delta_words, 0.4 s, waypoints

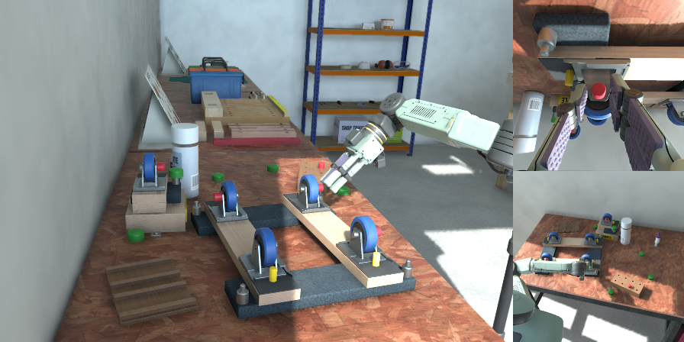R 199 401 1170, -68 70 -22, 32 0 -95, 28. Base. Camera 513, 1 31 95, 100 -3 0

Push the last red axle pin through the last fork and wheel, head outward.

R right 14 up 45 away 47 tipnear 2 cw 3 tipleft 4 open 3 B500500500
